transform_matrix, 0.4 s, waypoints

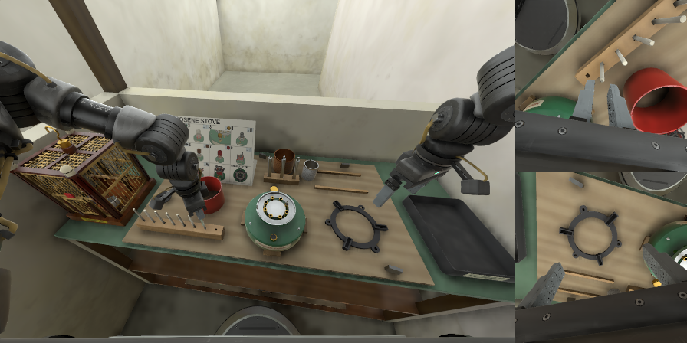R 400 -359 293, 1 0 -100, -34 94 0, 110. L 430 187 162, 0 -1 -100, 87 49 0, 20. Base. Head 0 45. Camera 131 0 650, 70 0 -71, 0 -100 0
right matrix: -0.939 -0.344 0.007 0.400 -0.344 0.939 -0.002 -0.359 -0.006 -0.004 -1.000 0.293; gripper: 0.110
left matrix: -0.490 0.872 -0.002 0.430 0.872 0.490 -0.005 0.187 -0.004 -0.004 -1.000 0.162; gripper: 0.020
base: 0.000 0.000 0.000
head: -0.002 0.789

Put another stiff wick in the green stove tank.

right matrix: -0.939 -0.344 0.007 0.400 -0.344 0.939 -0.002 -0.360 -0.006 -0.005 -1.000 0.293
left matrix: -0.490 0.872 -0.003 0.429 0.872 0.490 -0.001 0.192 0.001 -0.003 -1.000 0.162
